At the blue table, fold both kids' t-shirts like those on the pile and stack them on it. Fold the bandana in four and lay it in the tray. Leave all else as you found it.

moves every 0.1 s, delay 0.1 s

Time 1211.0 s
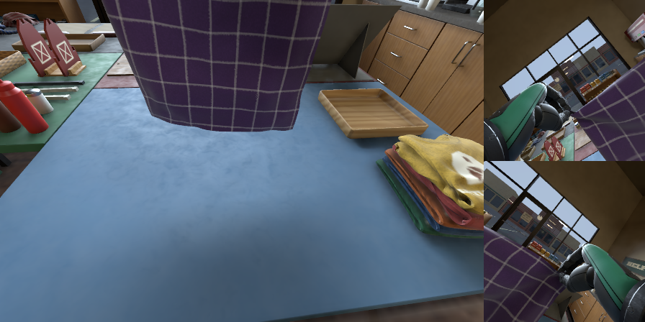C545 R527479341490564576492423564000t514543623i521553625m504552625r487547622l472549610e605514277 L448479336501564577500577436000t515454622i521444625m504447623r488448622l472447609e395532266 E494530

hold
hold
hold
hold
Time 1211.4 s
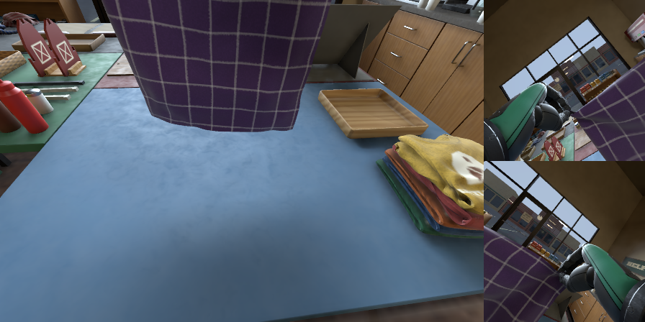C545 R527479341490564576492423564000t514543623i521553625m504552625r487547622l472549610e605514277 L448479336501564577500577436000t515454622i521444625m504447623r488448622l472447609e395532266 E494530

hold
hold
hold
hold
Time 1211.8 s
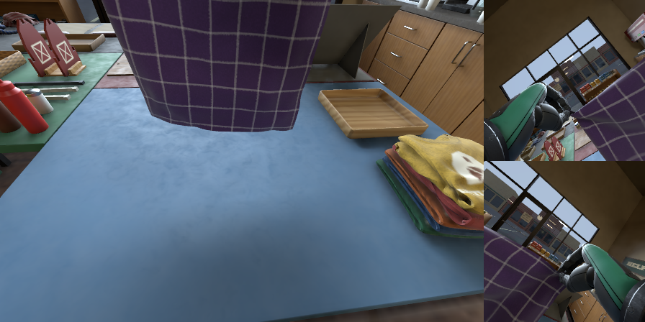C545 R527479341490564576492423564000t514543623i521553625m504552625r487547622l472549610e605514277 L448479336501564577500577436000t515454622i521444625m504447623r488448622l472447609e395532266 E494530

hold
hold
hold
hold
